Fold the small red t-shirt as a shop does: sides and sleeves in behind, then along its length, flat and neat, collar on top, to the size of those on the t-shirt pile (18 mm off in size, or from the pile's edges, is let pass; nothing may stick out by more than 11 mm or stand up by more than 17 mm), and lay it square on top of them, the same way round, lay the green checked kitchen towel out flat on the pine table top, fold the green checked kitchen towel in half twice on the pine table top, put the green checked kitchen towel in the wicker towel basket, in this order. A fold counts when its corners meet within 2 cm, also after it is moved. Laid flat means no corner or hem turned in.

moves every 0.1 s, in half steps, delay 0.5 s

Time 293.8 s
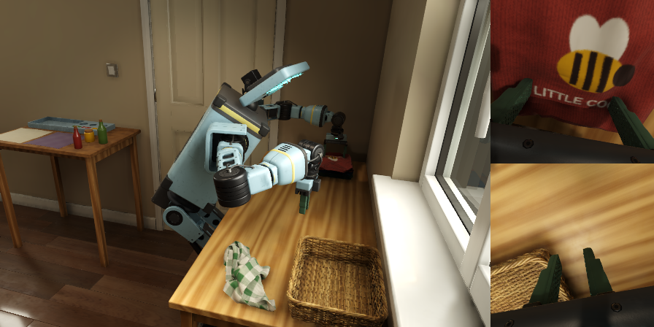C522 R555653521500600500543500590029e493610479 L631673719501600500402501522097e558614742

L500486500
L500472497
L499468496
L498474491498500501490e497482500
L497484484
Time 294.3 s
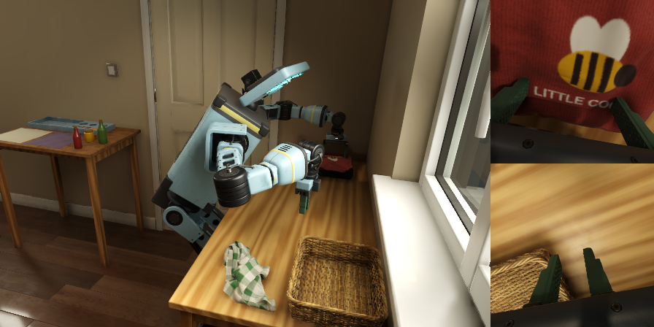C522 R555653521500600500543500590029e493610479 L631673719500600501402500522104e558614741

L495494473500500500483
L492502460
L488502449500500500490
L487502445
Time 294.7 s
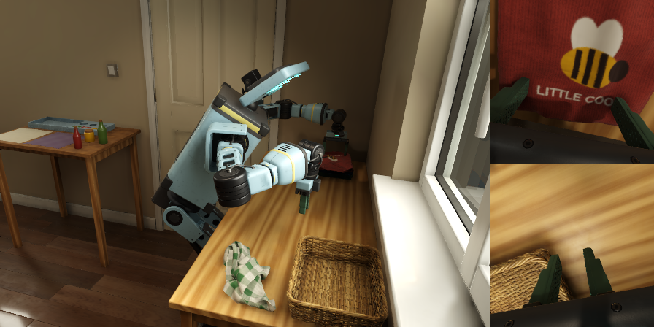C522 R555653521500600500543500590029e493610479 L631667718500600500402500522104e558611741

L488502447500500500491
L492502457
L494502468
L497508481
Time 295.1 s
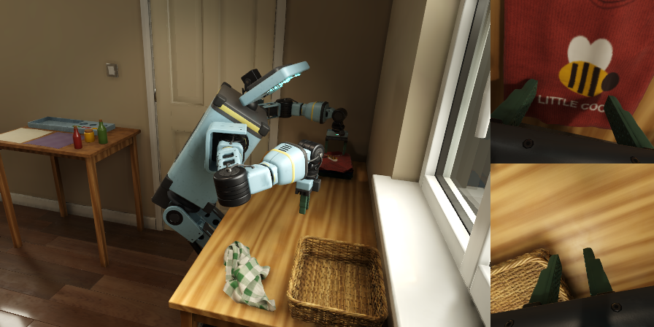C522 R555653521500600500543500590029e493610479 L630666711500600500402500522078e559611740

L498514491
L499520496
L499524498e500504500
L499522498
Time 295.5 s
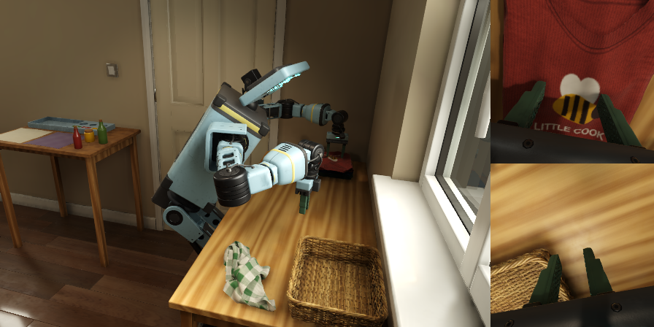C522 R555653521500600500543500590029e493610479 L628667700500600501402500522066e561611738

L500514500
L500508500
hold
hold
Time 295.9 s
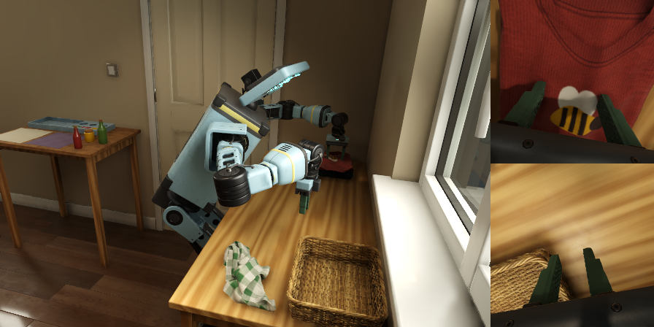C522 R555653521500600500543500590029e493610479 L627671698500600500402500522066e561613737

L500502500
L500502500500500500506
hold
hold
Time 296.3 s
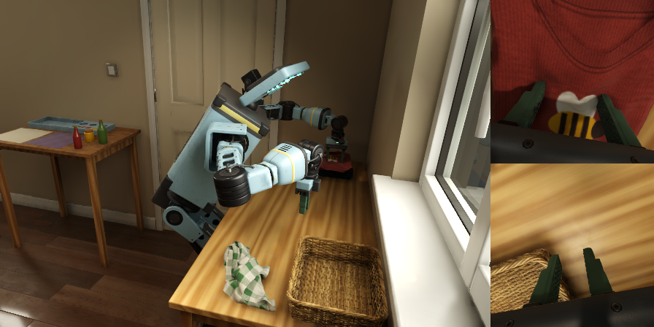C522 R555653521500600500543500590029e493610479 L627673698500600500402500522066e561613737

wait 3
L500502500500500500507
hold
L500502500500500500506
hold
L500502500500500500507
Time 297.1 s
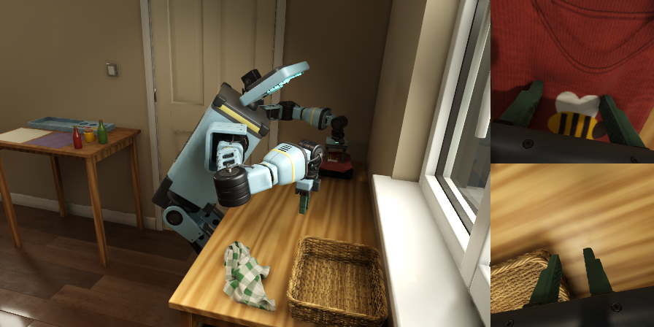C522 R555653521500600500543500590029e493610479 L627673698500600500402500522072e561613737

hold
L500500500500500500507
hold
L500502500500500500506
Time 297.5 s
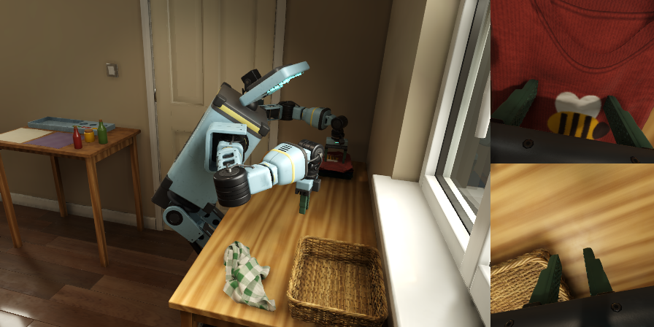C522 R555653521500600500543500590029e493610479 L627673698500600500402500522084e561613737

hold
L501500502
L501490502
L501480502
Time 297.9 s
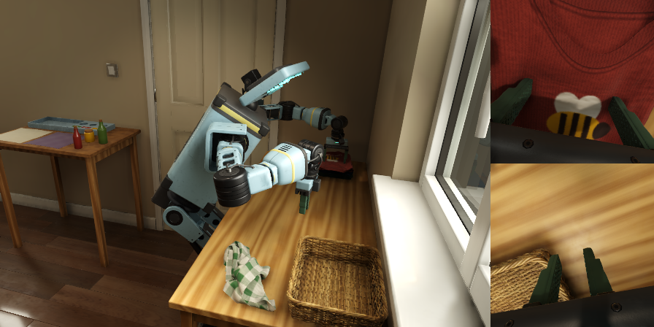C522 R555653521500600500543500590029e493610479 L627673698500600500402500522098e561613737

L501468504
L502458506
L502454506
L502458506
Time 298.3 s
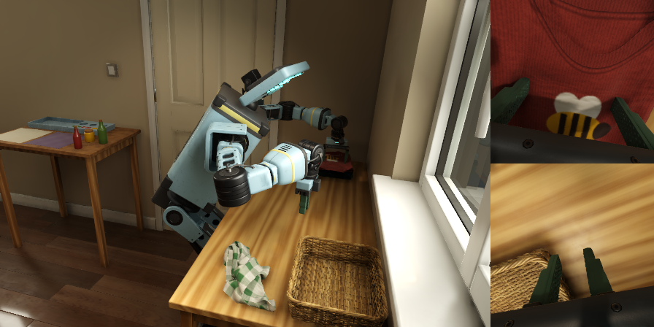C522 R555653521500600500543500590029e493610479 L627672698500600500402500522104e561613737

L504458507
L506456510
L505456512e497472500
L506454513e500476497
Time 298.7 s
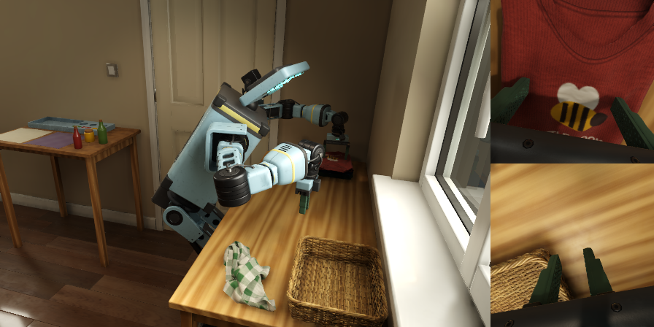C522 R555653521500600500543500590029e493610479 L627665699500600500402500522104e561610738

L506456513e502480496
L506460510
L506462510
L506468510
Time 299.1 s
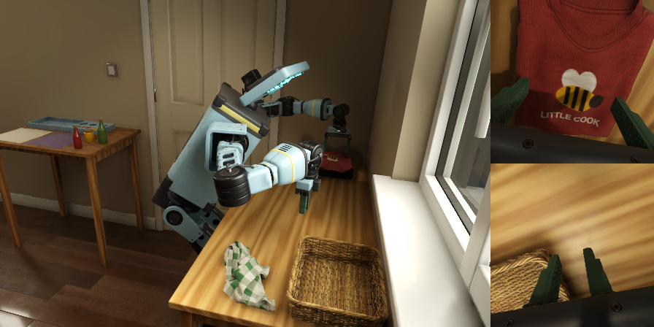C522 R555653521500600500543500590029e493610479 L628654702500600500402500522104e561605738

L504476507
L502482506
L503488503
L501496502
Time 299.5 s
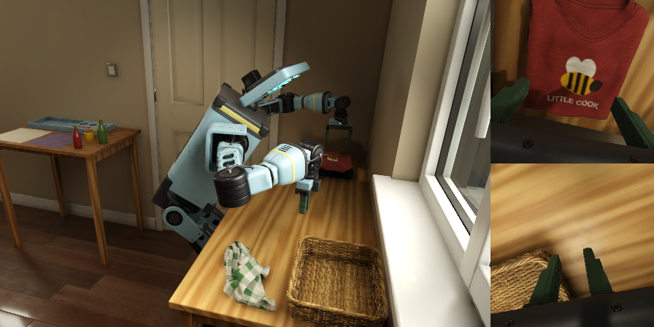C522 R555653521500600500543500590029e494610479 L629646704500600500402500522104e561601736

hold
hold
L495502488
L492502475502500499500
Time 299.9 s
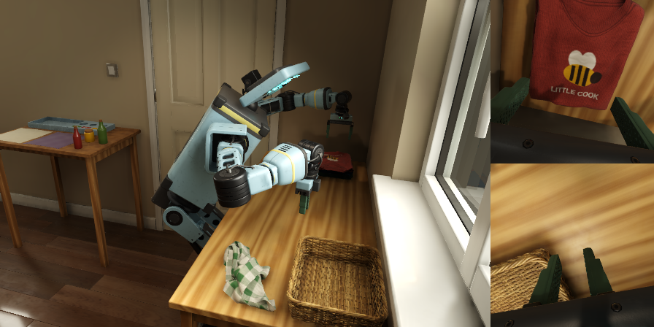C522 R555653521500600500543500590029e494610479 L630641705500600500402500522104e561600736

L488502465504500499500
L486502459504500499500
L485504455504500499500
L484504453
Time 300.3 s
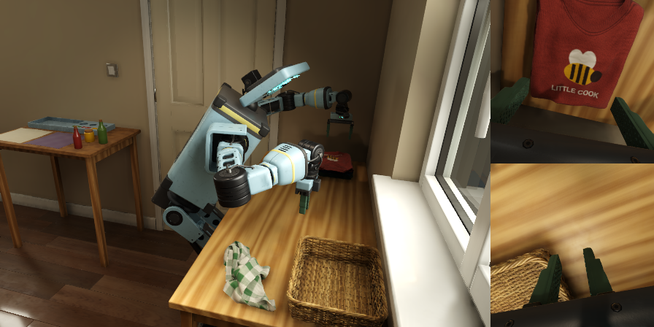C522 R555653521500600500543500590029e494610479 L630641704500600500402500522104e562600736

L484504451503500500500e508494485
L483506449504500499500e508492485
L483504449504500499500e511492480
L484504451504500499500
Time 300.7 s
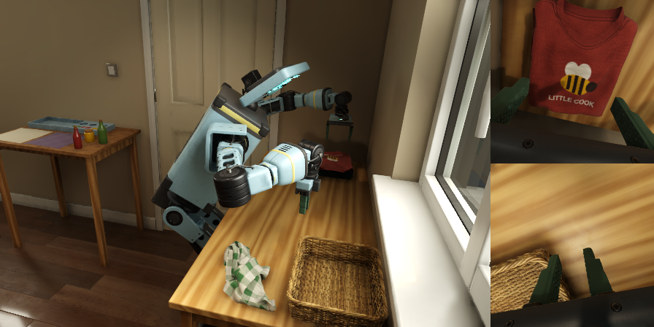C522 R555653521500600500543500590029e494610479 L627641696501600504402500522104e563600734

L485506455
L486500459503500497500
L487504464
L491502471503500500500
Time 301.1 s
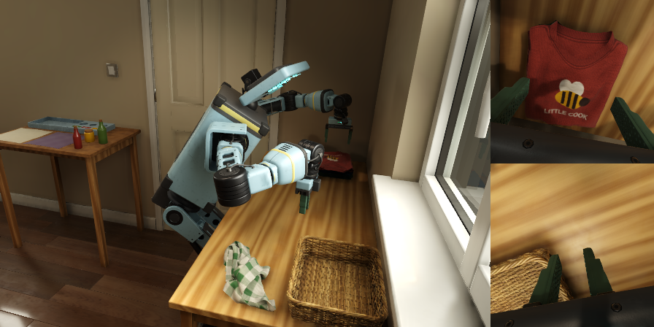C522 R555653521500600500543500590029e493610479 L623642685502600506402500522104e565598730

L494502484
hold
hold
hold
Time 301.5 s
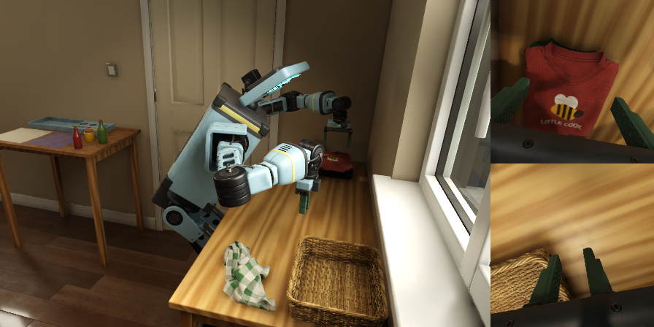C522 R555653521500600500543500590029e493610479 L620643676503600509402501522104e567598726

L507506520
L514512541497500500503
L520516557496498501500
L522516565496498501500
